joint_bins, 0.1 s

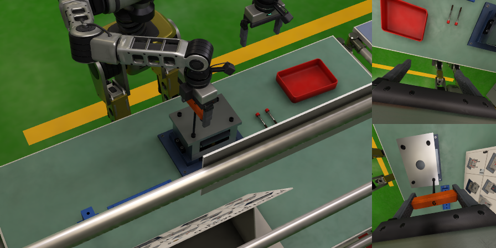R joints 113 21 -100 66 -70 98 -45, 528 -125 1174, 0 0 -100, 100 -1 0, 89. L joints 120 57 -104 117 -70 93 -127, 370 224 1131, 0 0 -100, -11 -99 0, 110. Torso joints 477. Base. Camera 1295 -699 2374, -49 35 -80, 56 83 2

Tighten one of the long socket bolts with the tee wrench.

128 128 128 128 128 127 135 184 128 128 128 128 128 128 128 255 128 128 128 128
